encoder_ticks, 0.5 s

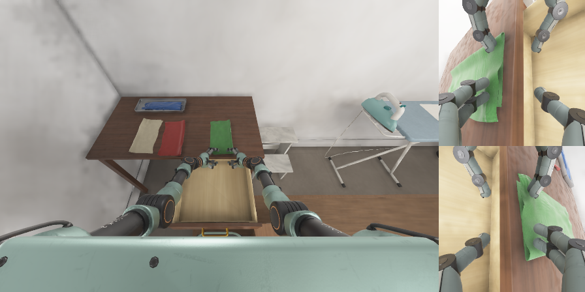R joints 19 -4 44 60 -36 -57, 605 -64 796, 58 56 -59, 72 0 70, 62, tips 0 -40 146, 12 39 147, -12 39 146. L joints 22 -7 37 64 -34 -62, 604 22 795, 56 -60 -57, -72 -1 -69, 64, tips 0 41 145, 12 -40 147, -12 -40 147. Torso joints 845. Base. Head 0 55. Camera 126 0 1601, 57 0 -82, 0 -100 0
2261,2000,2550,2735,1641,1395,62,0,-40,146,12,39,147,-12,39,146,2301,1966,2466,2779,1660,1338,64,0,41,145,12,-40,147,-12,-40,147,845,0,0,2048,2049,2673

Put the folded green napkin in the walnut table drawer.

2267,2000,2534,2745,1646,1383,62,0,-41,146,12,40,147,-12,39,146,2305,1966,2457,2785,1662,1330,65,0,42,145,12,-40,147,-12,-41,147,845,0,0,2048,2049,2673
